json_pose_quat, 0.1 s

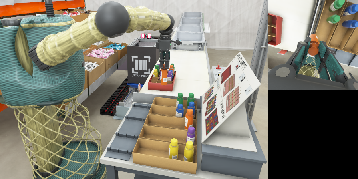R 692 -111 261, 0 0 -100, -27 -96 0, 24. Base. Camera 522 -1269 631, -1 91 -41, 100 0 -2
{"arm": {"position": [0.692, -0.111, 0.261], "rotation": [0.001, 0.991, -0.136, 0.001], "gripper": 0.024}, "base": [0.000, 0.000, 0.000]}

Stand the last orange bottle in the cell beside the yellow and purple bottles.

{"arm": {"position": [0.688, -0.056, 0.264], "rotation": [-0.002, 0.991, -0.136, 0.002], "gripper": 0.000}}
